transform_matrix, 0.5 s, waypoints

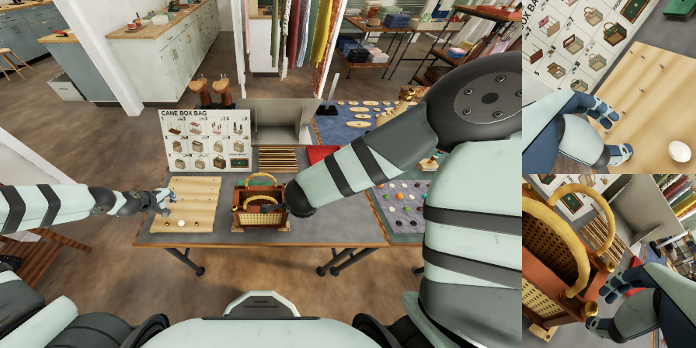R 422 -88 171, -1 -1 -100, 99 -11 -1, 28, tips 13 19 104, 20 60 105, 5 60 105, -8 34 55. L 463 349 86, -1 0 -100, -100 4 1, 31, tips 13 -18 105, 20 -61 106, 5 -61 105, -8 -34 55. Base. Head 0 50. Camera 131 2 680, 64 0 -77, 0 -100 0
right matrix: 0.105 0.994 -0.010 0.422 0.994 -0.105 -0.010 -0.088 -0.011 -0.008 -1.000 0.171; gripper: 0.028; thumb: 0.013 0.019 0.104; index: 0.020 0.060 0.105; middle: 0.005 0.060 0.105; ring: -0.008 0.034 0.055
left matrix: -0.039 -0.999 -0.013 0.463 -0.999 0.039 0.002 0.349 -0.001 0.013 -1.000 0.086; gripper: 0.031; thumb: 0.013 -0.018 0.105; index: 0.020 -0.061 0.106; middle: 0.005 -0.061 0.105; ring: -0.008 -0.034 0.055
base: 0.000 0.000 0.000
head: -0.001 0.879

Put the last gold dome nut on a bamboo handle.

right matrix: 0.105 0.994 -0.009 0.422 0.994 -0.105 -0.009 -0.088 -0.010 -0.008 -1.000 0.171; ring: -0.009 0.034 0.055
left matrix: 0.002 -1.000 -0.010 0.470 -1.000 -0.002 0.008 0.399 -0.008 0.010 -1.000 0.052; index: 0.020 -0.061 0.105
head: 0.001 0.879
